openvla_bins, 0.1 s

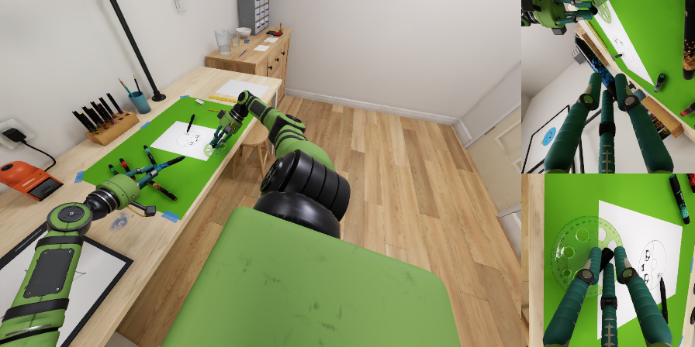R -201 -132 768, -65 68 34, -62 -22 -76, 18. L -346 -9 562, 26 -49 84, -22 81 54, 19. Camera 550, 0 -63 -78

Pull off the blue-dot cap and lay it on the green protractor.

128 128 129 128 128 128 1 128 128 128 128 128 128 0
